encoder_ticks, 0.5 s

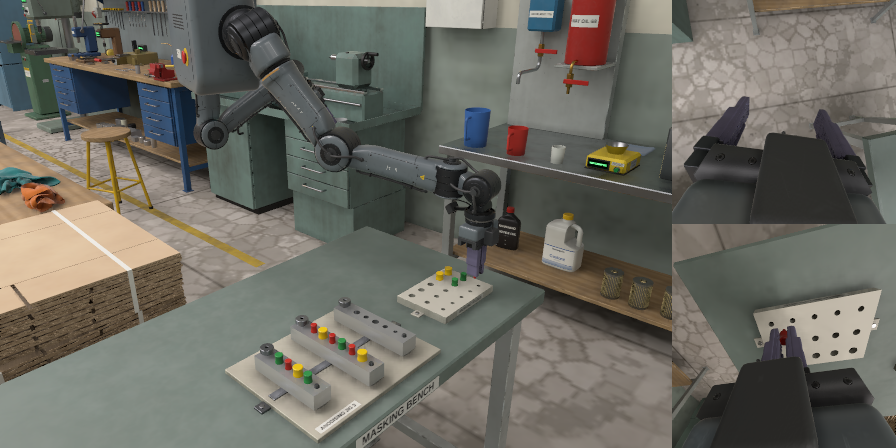R joints 24 24 44 54 14 -86 9, 409 -680 893, 1 0 -100, -95 -32 0, 11. L joints -9 -5 4 135 -45 -92 38, 430 202 1085, 57 0 -82, 0 -100 0, 94. Torso joints 577. Base. Camera -405 -1616 1526, 40 83 -39, 90 -44 -2
2322,2316,2543,2658,2205,1067,2150,11,1942,1987,2095,3586,1536,1004,2485,94,577,0,0,2048

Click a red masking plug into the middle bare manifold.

2193,2308,2721,2802,2165,1000,2037,0,1942,1987,2095,3586,1536,1004,2486,94,577,0,0,2048
